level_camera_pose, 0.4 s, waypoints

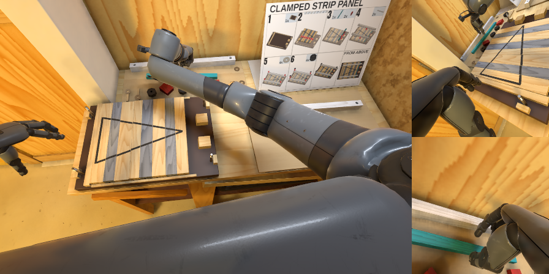R -96 564 585, -1 100 2, 34 -2 94, 16, tips 16 24 123, 25 68 125, 6 44 75, -13 40 67. L -442 486 201, 0 100 1, -44 1 -90, 96, tips 17 13 122, 29 -106 123, 6 -107 125, -18 -107 121. Base. Head -12 63. Camera 625, 0 89 45, 100 0 0
R476641396499600502534498594016t500500500i500500500m500500500r500500500 L389622300500600501456501410096t500500500i500500500m500500500r500500500 B500500500 E500500

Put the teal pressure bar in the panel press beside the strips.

R476649396499600502534498594016m500500499 E499499
